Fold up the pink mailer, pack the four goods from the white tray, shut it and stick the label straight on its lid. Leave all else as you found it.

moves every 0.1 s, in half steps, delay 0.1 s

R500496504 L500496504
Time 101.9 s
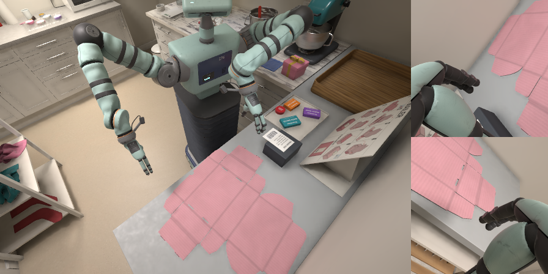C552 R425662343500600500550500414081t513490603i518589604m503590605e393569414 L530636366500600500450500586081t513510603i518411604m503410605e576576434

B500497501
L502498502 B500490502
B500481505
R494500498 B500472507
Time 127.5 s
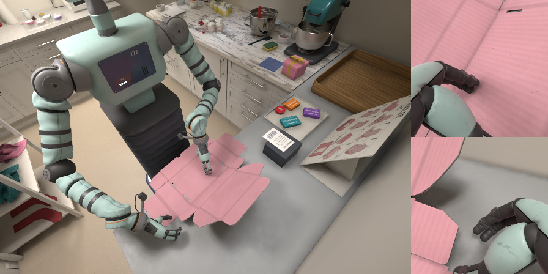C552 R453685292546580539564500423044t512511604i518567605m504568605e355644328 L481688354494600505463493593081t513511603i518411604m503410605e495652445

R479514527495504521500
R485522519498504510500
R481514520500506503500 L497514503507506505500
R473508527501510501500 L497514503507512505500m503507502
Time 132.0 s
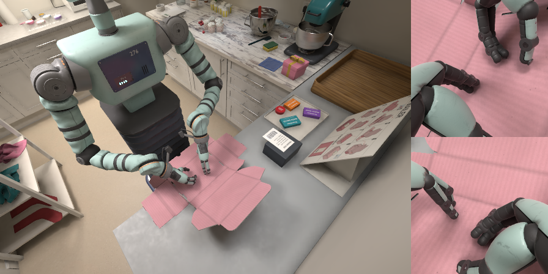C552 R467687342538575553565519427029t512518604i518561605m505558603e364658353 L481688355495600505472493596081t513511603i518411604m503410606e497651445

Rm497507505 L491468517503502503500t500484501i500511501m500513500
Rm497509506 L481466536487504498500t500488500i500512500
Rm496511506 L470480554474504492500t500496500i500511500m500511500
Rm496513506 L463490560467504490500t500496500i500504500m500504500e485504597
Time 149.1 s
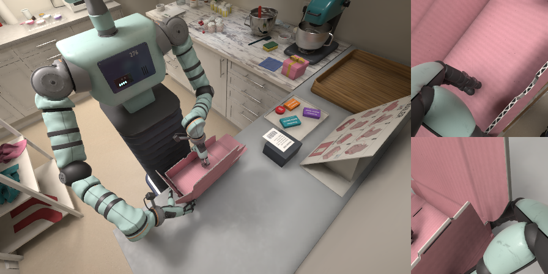C552 R461675314516548586585537463081t513490604i517590604m504590605e373641324 L476684361475592528444462574078t512506604i518415606m504415605e486655437

R511492515508528515500
R515490513510526520500i500498501 Lm500497502
R518490514509526522500t502500500 Lt500498501
R516494518501528516500i500498501e493504507
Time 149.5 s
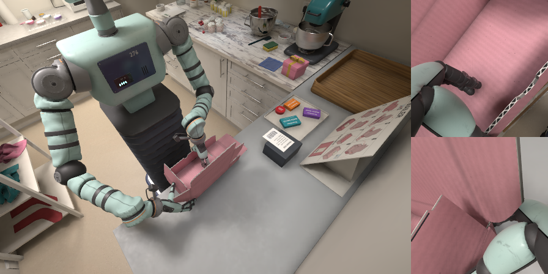C552 R463674316531547583571547447081t511489603i518590604m504591605e367642325 L476684361475592528444462574076t513504604i518415606m504415605e486655437

R516502521493530507500t505502501m500498500 Lm500496501
R512512522487528495500t506503502 Lt501497500
R509520522485526487500t506504502m500497501 Lm501495501
R505524517485520484500t504505502
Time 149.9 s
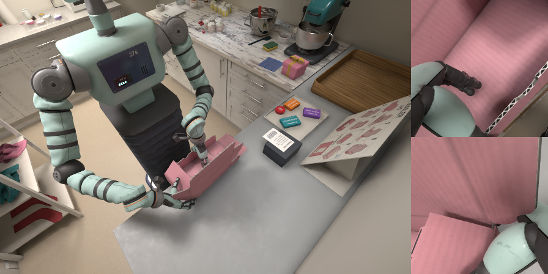C552 R466675318545551573556548433081t513487602i518589604m504590605e363645329 L475684361475593528444462574078t512505604i518415606m503415605e486655437

R504522510489514485500i499499500m499500500 L497516506m501495501
R507514502493508493500t499505501m500501499 L498512504t501499501
R509508498t498505501 L499510501
R510504493497500500500t496505501 L501508499t501499500m500495500
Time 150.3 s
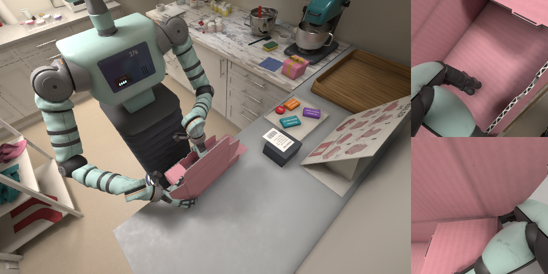C552 R467678320558550564553537424081t518488603i518588604m503589605e360650337 L476684361475592528444462574077t513504603i518415606m504414606e486655437

R509504492t495505501 L504508496
hold
Rt494505501i500501500
Lt499499500m499493499
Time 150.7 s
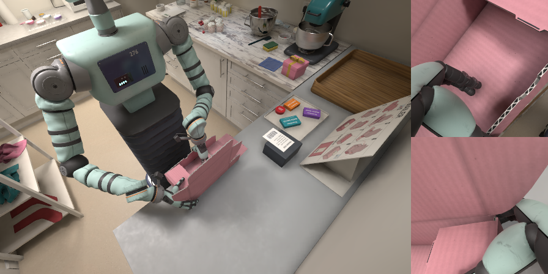C552 R468679319558550564553536423081t516489603i518588604m504589605e361650337 L476684360474592529445461574076t514504603i518415606m504416606e486655436

Rt494505501
Lm499492499
R503500497t494505500 Lt499499500
hold
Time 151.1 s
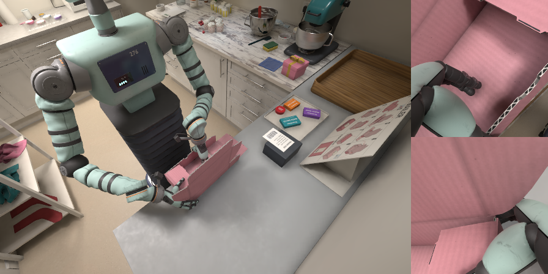C552 R468679319558550564553536423081t514490603i518590604m504589605e361650337 L476684360473592529445461574076t514504603i518415606m504416605e486655436

Lt499499500m499491499
Rt495504500
Lt499499500
Rt496504500i500499500 Lm499490499
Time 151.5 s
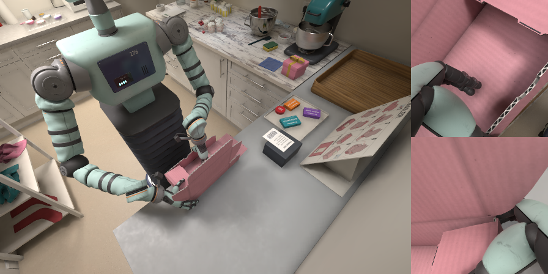C552 R468679319558551564553536423081t513492603i518589604m504589605e361650337 L476684360473592529445461574076t514503603i518415606m504415605e486655436

Lt499499500
Rt497502500
Ri500501500
Lt499500500m499490499
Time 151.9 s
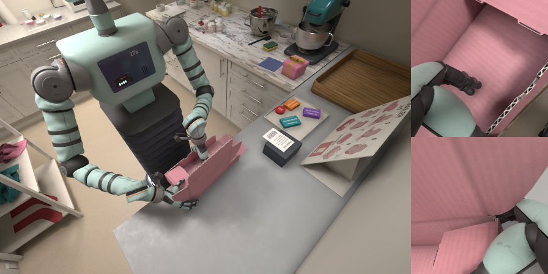C552 R468679319558551564553536423081t512493603i518588604m504589605e361650337 L476684360473592529445461574075t513503603i518415606m504415605e486655436

Lm499489499
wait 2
Rt497502500
Lm499489499
Lt499498502i500501500m499491500
L500496500t499501500i500496499m498485498e507498496
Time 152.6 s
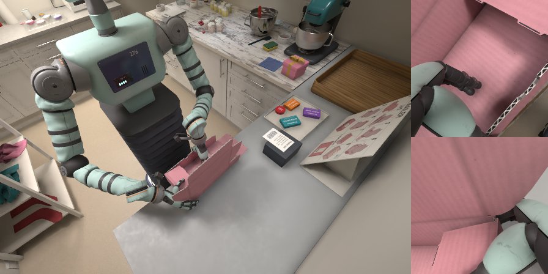C552 R468679319558551564553536423081t513493603i518589604m504589605e361650336 L476684360473592529445461574076t513504603i518416606m504415605e486655436

L499478501t499501499i500495498m498484497e520490493
L493448504500502503500t500501499i500494498m499488497e516490485
L487418506499506501500t500501502i500499500m501504501e512486478
L483426499494516500500t500495502i500503500m502516502e515484475
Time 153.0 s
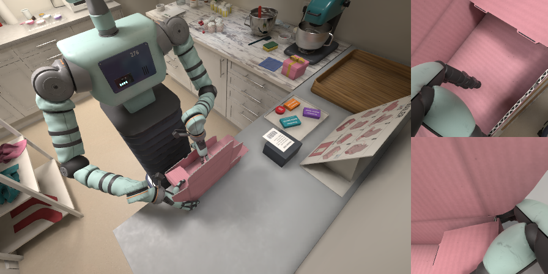C552 R468679318558551564552537423081t513492603i518589604m504589605e361650336 L475676361473592530446460574081t512505603i518414605m502400603e489653434

L478454488490528498500m501520502
L480478481490534498500i500504500m501514501
Rt497502500 L484488477489534497500i500504500m500505500
L484492477487534498500i500501500m500499500
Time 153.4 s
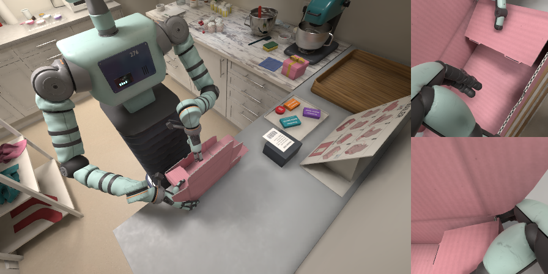C552 R468679318558551564553537423081t513493603i518589604m504589605e361650336 L471667358481594528463467587069t512500605i518419606m504420606e492650430

L484492477487534498500t501489501i500507501m500503500
L484492477486534496500t500500499i500501500m500502500
L483492478486534496500t501492500i500506500m500504500
L484492479487536498500t500505499i500498499m500500499
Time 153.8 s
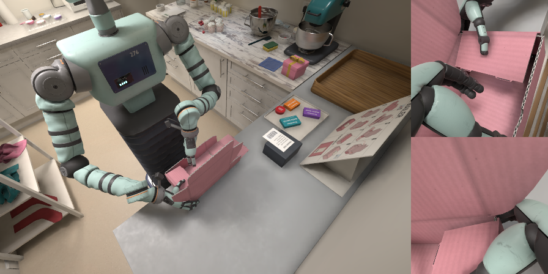C552 R468679319558551564553537423081t513493603i518589604m504589605e361650336 L468666352491597522486476596061t513496605i517423606m504421605e493648428

L486494478487536498500m500499500
L484494477487534498500m500499500
L483494478487534498500
L481494479486534499500
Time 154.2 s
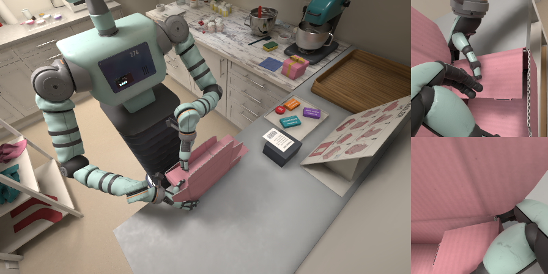C552 R468679319558551564553537423081t513493603i518589604m504589605e361650336 L465665346498599515512485598065t513499605i517422605m504421605e495647425

L480496481487534501500
L478498482487534501500e495500491
Ri501499500 L478498482489534502500
L475500482488536505500
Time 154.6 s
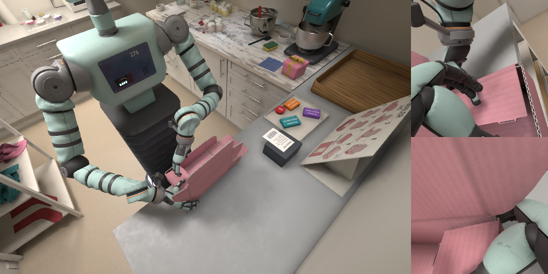C552 R468679319558551564553537423081t513493603i518589604m504589605e361650336 L461665341501600506538495592066t513500604i517421605m504421605e495646423

L473502482488536505500
Ri500501500 L471504483488534505500
Ri499501500 L470502484490534507500
L474502486491530505500e509484481
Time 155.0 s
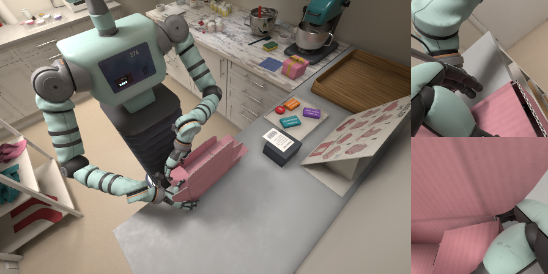C552 R468679319558551564553537423081t513493603i518589604m504589605e361650336 L454666336497600498561504579066t513500604i517421605m504421605e495645420

L479502489493524504500e513482485
L488500495496516504500
hold
hold
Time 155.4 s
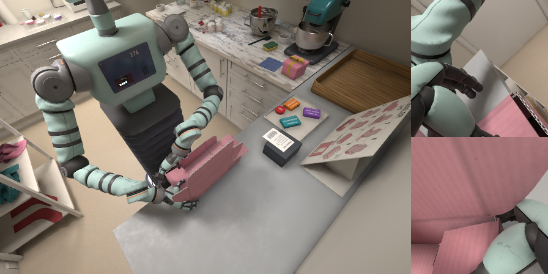C552 R468679318558551564553537423081t513493603i518589604m504589605e361650336 L451667334494600494573509568066t513500604i517421605m504421605e496642417

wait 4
Ri500499500
hold
hold
Ri500501500
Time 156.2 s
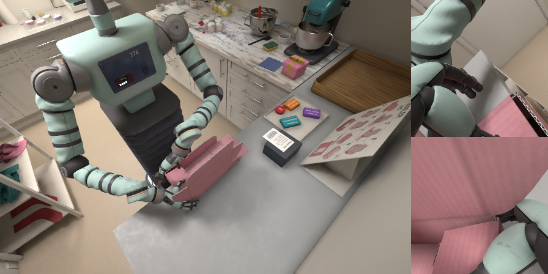C552 R468679319558551564553537423081t513493603i518588604m504589605e361650336 L450667334493600494573509568066t513500604i517421605m504421605e496642417

hold
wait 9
Ri500499500
hold
hold
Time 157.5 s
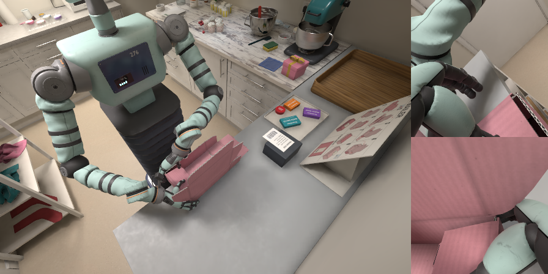C552 R468679319558551564553537423081t513493603i518588604m504589605e361650336 L450667334493600494573509568066t513500604i517421605m504421605e496642417

Ri500501500
hold
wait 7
Ri500499500
hold
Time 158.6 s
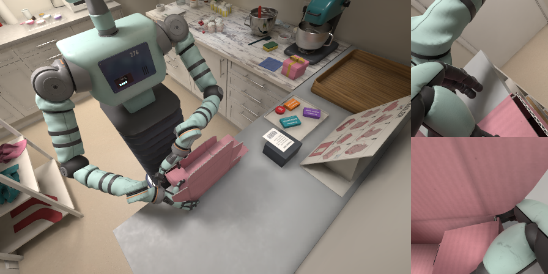C552 R468679318558551564553537423081t513493603i518590604m504589605e361650336 L450667334493600494573509568066t513500604i517421605m504421605e496642417

hold
Ri500501500
hold
hold
hold
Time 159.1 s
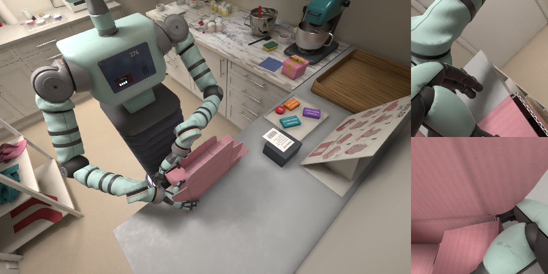C552 R468679319558551564553537423081t513493603i518590604m504589605e361650336 L450667334493600494573509568066t513500604i517421605m504421605e496642417

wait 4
Ri500499500
hold
hold
hold
Ri500501500
hold
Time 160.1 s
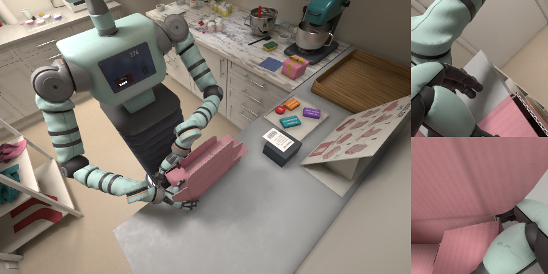C552 R468679319558551564553537423081t513493603i518589604m504589605e361650336 L450667334493600494573509568066t513500604i517421605m504421605e496642417

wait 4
Ri500499500
hold
hold
hold
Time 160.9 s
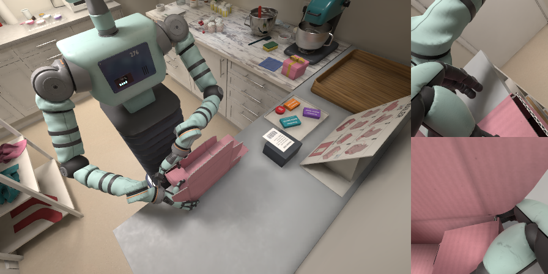C552 R468679319558551564553537423081t513493603i518588604m504589605e361650336 L450667334493600494573509568066t513500604i517421605m504421605e496642417

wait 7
L501500501t500499500i500501500
L504514502500502500500t500495500i500506500m500505500
L507532499
L506540500t500495500i500506500m500505500
